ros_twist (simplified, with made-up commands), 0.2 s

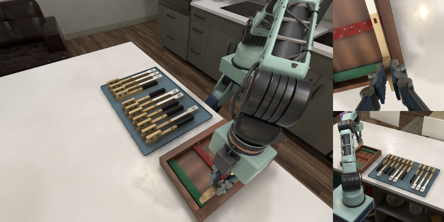R 575 380 124, 7 0 -100, -5 100 0, 11. Base. Camera 770 459 562, -35 -60 -72, -86 51 -1

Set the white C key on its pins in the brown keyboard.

twist: {linear: {x: 0.002, y: -0.001, z: -0.054}, angular: {x: 0.00, y: 0.00, z: 0.00}}
gripper: {position: 0.000}
cmd_vel: {linear: {x: 0.000, y: 0.000}, angular: {z: 0.00}}
